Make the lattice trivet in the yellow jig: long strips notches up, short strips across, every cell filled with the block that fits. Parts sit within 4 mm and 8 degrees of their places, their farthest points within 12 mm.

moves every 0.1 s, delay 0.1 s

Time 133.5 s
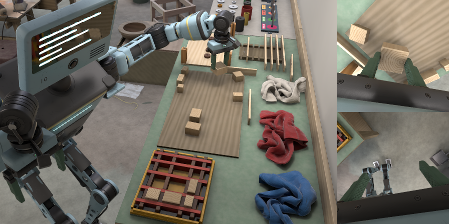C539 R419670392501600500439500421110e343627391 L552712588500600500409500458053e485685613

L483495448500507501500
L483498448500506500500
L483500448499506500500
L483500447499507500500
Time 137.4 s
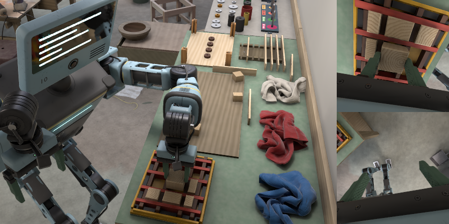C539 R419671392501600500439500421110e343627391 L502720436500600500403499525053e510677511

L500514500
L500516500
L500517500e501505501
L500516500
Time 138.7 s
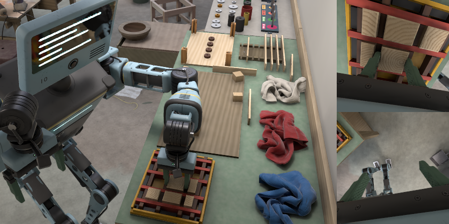C539 R419670392501600500439500421110e343627391 L502727436499600500403499525062e510680512

hold
hold
hold
L500496500
L500492500
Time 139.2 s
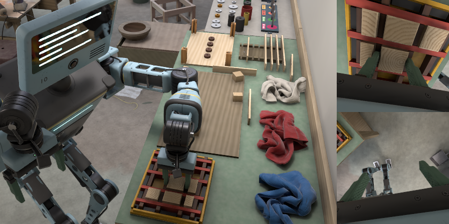C539 R419670392501600500439500421110e343627391 L502727436500600500403500526058e510680512

L500485500
L500480503
L504477519
L509479538500500500494e512491534
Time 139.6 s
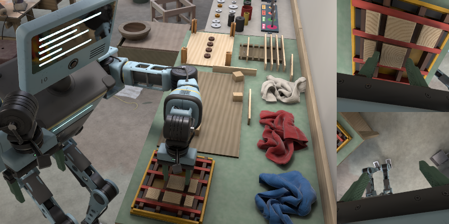C539 R419671392501600500439500421110e343627391 L502721436500600500403500526058e510677512

L512486550e514492546
L513494553
L513498554500500500500
L513500554
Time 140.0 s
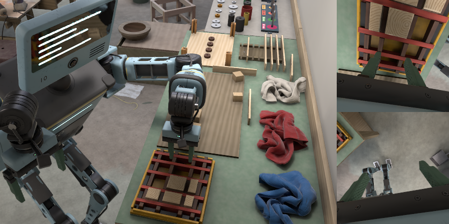C539 R419670392501600500439500421110e343626391 L506715455500600500403500526052e516675531

L513500555
L513501555
L512501554e495503553
L512500554501501500500e491503552
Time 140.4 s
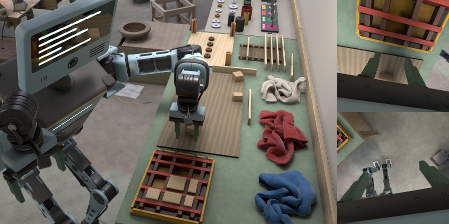C539 R419671392501600500439500421110e343626390 L512715479500600499403500526052e517678554

L513500554e487503553
L513500554e484504550
L513503555
L513506554
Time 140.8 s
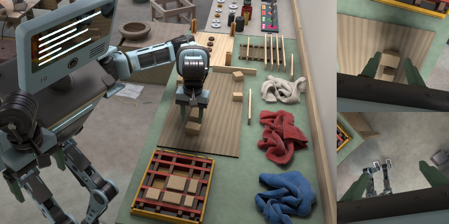C539 R419670392501600500439500421110e343626391 L518715502500600500404500527052e512679577

L512511549
L510516542
L507518528
L503517513
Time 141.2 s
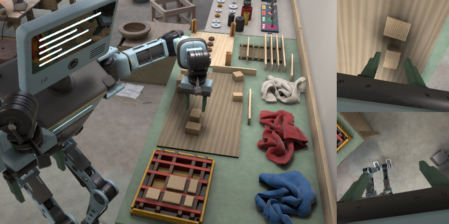C539 R419670392501600500439500421110e343627391 L523719524500600500404500527052e502683595

L501511504
L501504501
hold
hold
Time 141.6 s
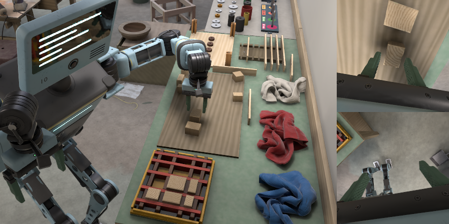C539 R419670392501600500439500421110e343627391 L523724527500600500404500527052e500685599

L499507500
L498513500500501500500
L499513500
L500509500500500500460
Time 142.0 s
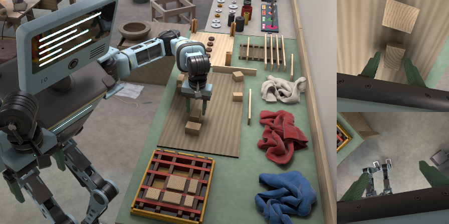C539 R419671392501600500439500421110e343627391 L523728527500600500404500528052e499686599

L500505500500500500460
L500502500500500500460
L500501500500500500462
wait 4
L500496500
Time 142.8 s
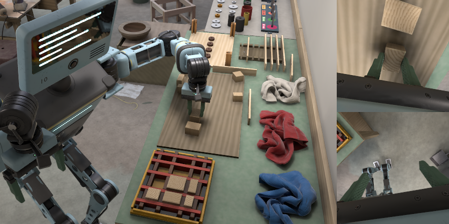C539 R419671392501600500439500421110e343627391 L523729527500600500404500528037e499686600

L499489500
L499478500
L499470498
Re499500500 L494466486e511489485
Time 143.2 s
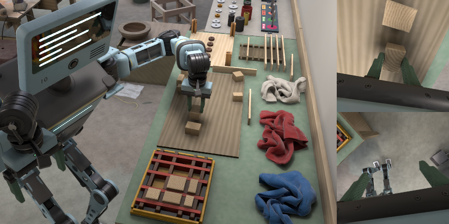C539 R419670392501600500439500421110e343627391 L523722527500600500404500527037e499685599

L489469473
L485478461
L482488455
L480494452
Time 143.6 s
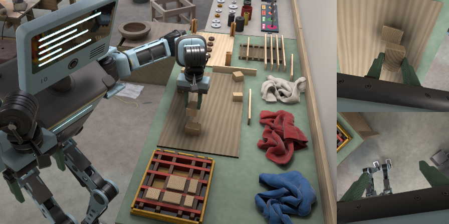C539 R419671392501600500439500421110e343627391 L517711512500600501404500528037e509680584

L481497452e518492458
L481500452499499500500e516491456
L481500453e513492455
L480500452e511493452
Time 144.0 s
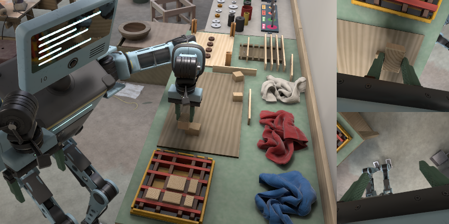C539 R419671392501600500439500421110e343626391 L508710492500600500404500527037e515676565

L480500451e508493451
L481500452e502493452
L481500452e500493450
L481500453e497494451
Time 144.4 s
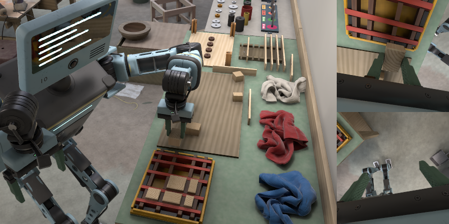C539 R419671392501600500439500421110e343627391 L500710471500600500404500527037e517673544

L480500452e494495450
L480502452e491497450
L481505454500499500500e489498454
L483510457e488501460
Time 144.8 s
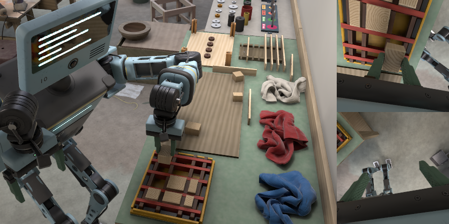C539 R419671392501600500439500421110e343626391 L492711453500600500404500526037e514672527

L485513464e488504465
L491516479e494507482
L497516492
L500511499
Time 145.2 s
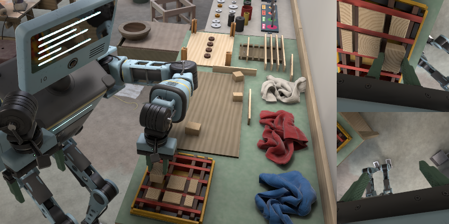C539 R419671392501600500439500421110e343626391 L487718440500600501403500526037e510674513

hold
hold
L500501500
L501503499
L501506499
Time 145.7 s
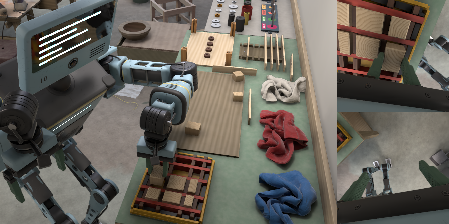C539 R419670392501600500439500421110e343626391 L487719440500600500403500526037e510675513

L500508500
L500511500
L500513500
L500515500
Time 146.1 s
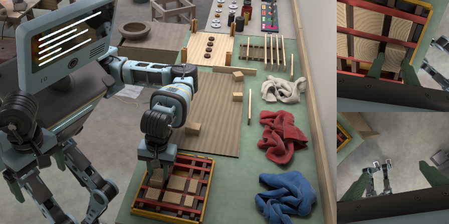C539 R419670392501600500439500421110e343626391 L487723440500600500403500526037e510677513

L500517500
L500517500
L500513500
L500507500
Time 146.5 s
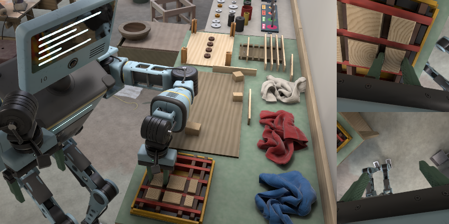C539 R419670392501600500439500421110e343626391 L487727440500600500403500526038e511679513

L500501500
L500500500
hold
hold
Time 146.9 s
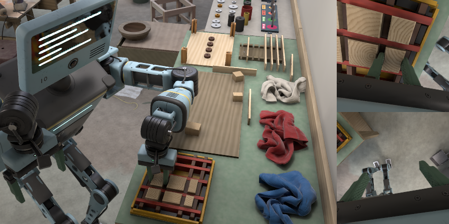C539 R419671392501600500439500421110e343626391 L487727440500600500403500526037e511679513

L500500500500500500510
L500500500500500500505
hold
hold
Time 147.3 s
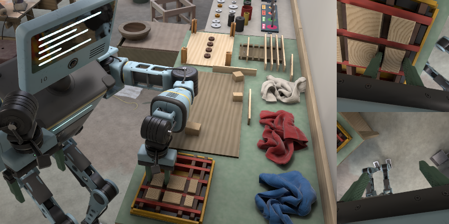C539 R419670392501600500439500421110e343626391 L487727440500600500403500526043e511679513

hold
hold
L500496500
L500491500
L500485500e499488501
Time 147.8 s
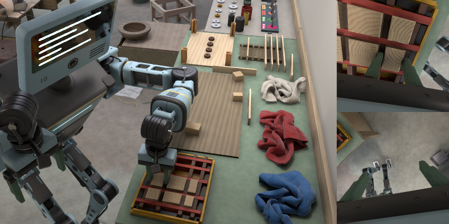C539 R419670392501600500439500421110e343626391 L487725440500600500403500526042e511679513

L500480503
L503478519
L506479537500501500494
L509486550
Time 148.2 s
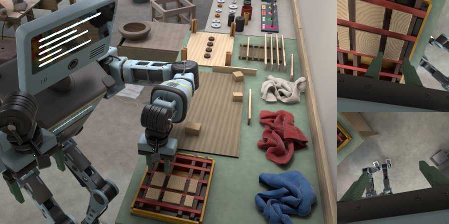C539 R419671391501600500439500421110e343627391 L488718445500600500403500526042e511674515

L509493553500501500500
L509498554e510503553
L509500554501501500500e506501553
L509501554501502500500e502502554
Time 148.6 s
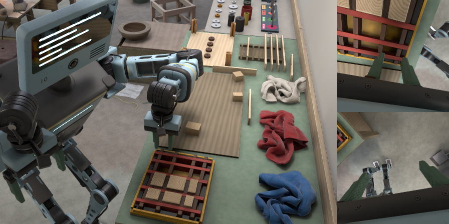C539 R419671392501600500439500421110e343627391 L493714470501600500404501527036e517674542

L509501555
L509500555500501501500
L509501555500501501500
L509501555501501500500
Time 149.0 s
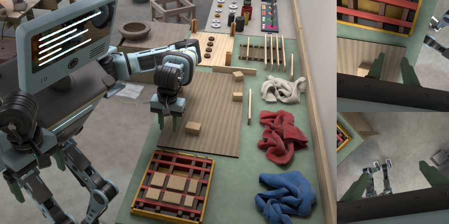C539 R419671392501600500439500421110e343626391 L496714491500600499404500529036e516676561

L509500554501501500500
L509500553
L509501554501501500500
L509500554501502500500
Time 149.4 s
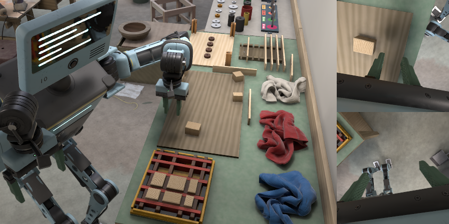C539 R419671392501600500439500421110e343626391 L500715517500600500405500531036e505681591

L509500555
L509500555500501500500
L509500554500501500500
L509500554e456509535
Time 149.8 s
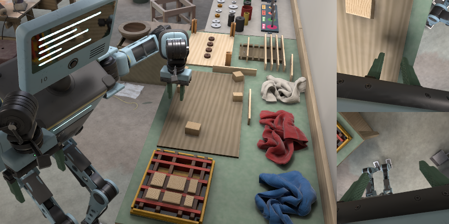C539 R419671392501600500439500421110e343626391 L504714538500600499405500532036e491684608

L509501554501501500500e457512529
L509501553e455507526
L509500554500501500500e452495523
L509500555500502500500e451484519
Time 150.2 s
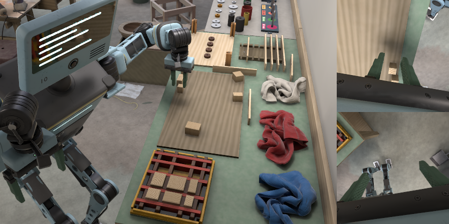C539 R419670392501600500439500421110e343627391 L508715561500600499406500534036e472687621

L509500554e455480514
L509500553501501499500e459476509
L509500554501501499500e465473504
L509502553e473482502
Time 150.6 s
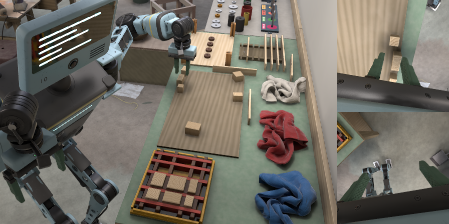C539 R419670392501600500439500421110e343627391 L512715585500600500406500535036e452679628

L509505552500502500500
L509512549
L508517541
L505519527
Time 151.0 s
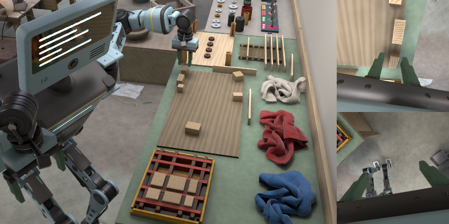C539 R419670392501600500439500421110e343627391 L516718607499600499407500537036e443675628

L502517513
L501511504
hold
hold
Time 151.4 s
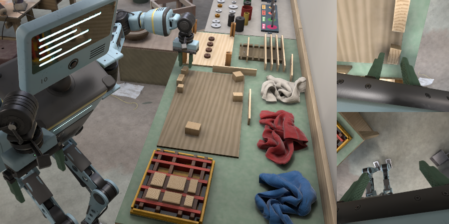C539 R419670392501600500439500421110e343627391 L516724612500600500407500537036e441675629

hold
L498506499500501500500
L497513499
L498512500e498505501
L500508500500500500464
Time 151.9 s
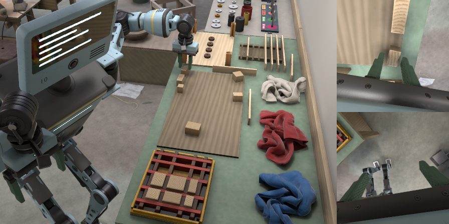C539 R419671392501600500439500421110e343627391 L516727612500600500408500538036e441676629

L500505500
L500502500
hold
hold
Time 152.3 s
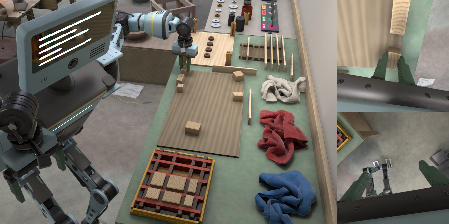C539 R419671392501600500439500421110e343626391 L516729612500600500408500538023e441677629

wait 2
L500496500
L500489500
L500478500
L499470497
L500467483
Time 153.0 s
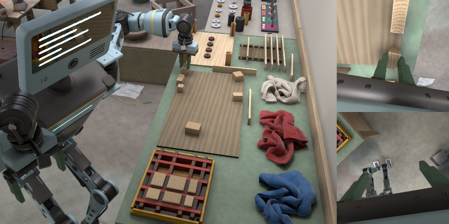C539 R419671392501600500439500421110e343626391 L516724612500600500408500538023e441676629

L501469467500499500500e512485496
L501478453e517485495
L501489447500499500500
L501496444
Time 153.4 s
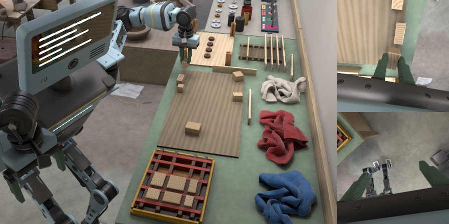C539 R419671392501600500439500421110e343627391 L516711599500600500407500537023e445670627

L501499445499499500500
L501499444499498500500
L501500444e543510488
L501500443500499501500
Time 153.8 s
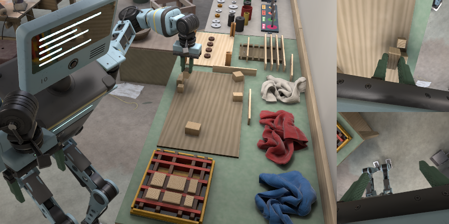C539 R419670392501600500439500421110e343627391 L516710576500600500406500535023e458670625

L501500444
L501500444499498500500
L501500445
L501500444
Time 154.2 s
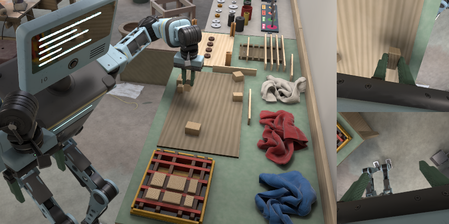C539 R419671392501600500439500421110e343626391 L517710551500600500406500534023e481678615

L502500443500499500500e554529447
L502500444500498500500e543514449
L501499443e535501451
L500500444500499500500e529495451
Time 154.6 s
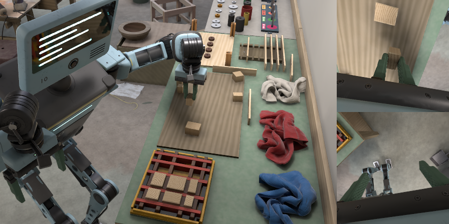C539 R419671392501600500439500421110e343626391 L517710527500600500405500532023e503689594

L501500444e523487454
L501500443499499500500e518481456
L501499443499498500500e515479454
L500500444e511476454
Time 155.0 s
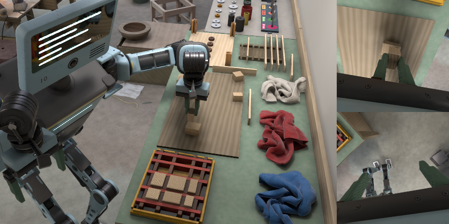C539 R419670392501600500439500421110e343626391 L517710502500600500405500530023e513684573

L501500444499499500500e507474454
L501499443499499500500e505480451
L501500443499499500500e502490448
L501502443499499500500e500495446
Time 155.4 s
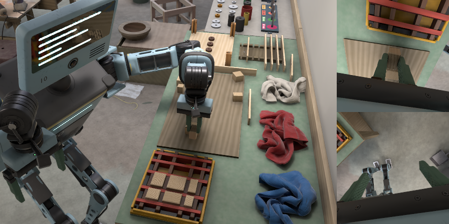C539 R419670392501600500439500421110e343626391 L518710478500600501404500528023e517674553

L501504445499499500500
L501509449499499500500
L501514455499499500500
L501518471
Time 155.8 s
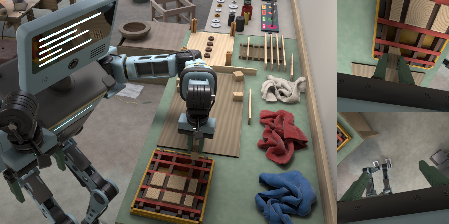C539 R419670392501600500439500421110e343627391 L518712455500600500404500526023e515673530

L501518488
L501512498
L500505500500500500500
hold
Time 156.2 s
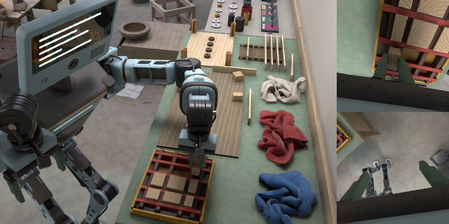C539 R419670392501600500439500421110e343627391 L518719447500600500403500526023e514676523

hold
L501501501
L501503501
L500506500
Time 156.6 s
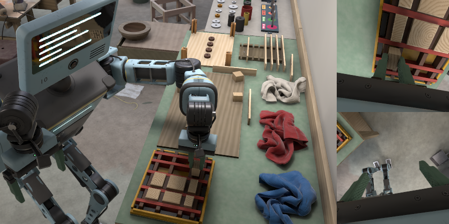C539 R419671392501600500439500421110e343627391 L518719447500600500403500526023e514677523

L500508500
L500511500
L500514500
L500516500e501506502
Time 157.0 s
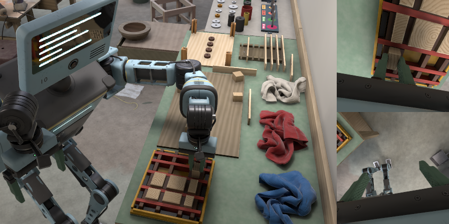C539 R419670392501600500439500421110e343627391 L518723447500600500403500526023e515679523

L500517500e501506502
L500516500e501507502
L500513500e501505501
L500507500
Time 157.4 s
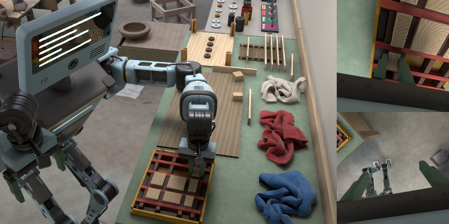C539 R419671392501600500439500421110e343627391 L518727447500600500403500526023e515681524

L500502500
L500500500
hold
hold
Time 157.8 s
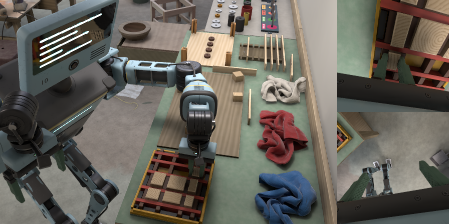C539 R419671392501600500439500421110e343627391 L518727447500600500403500526023e515680524

L500500500500500500510
L500500500500500500507
hold
hold
hold
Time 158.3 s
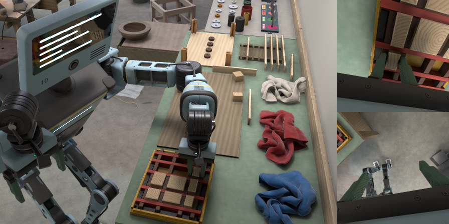C539 R419670392501600500439500421110e343627391 L518727447500600500403500526030e515680524

hold
L500496500
L500492500
L500485500
L500480503
L500477517
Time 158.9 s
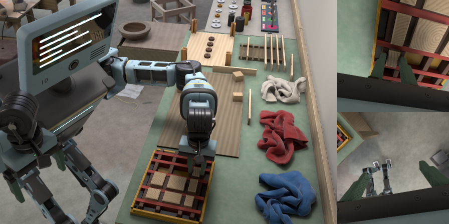C539 R419670392501600500439500421110e343627391 L518724447500600500403500526030e515679523

L501480534500501500536
L501486545e507495542
L501493549500501500500e505496548
L501498550
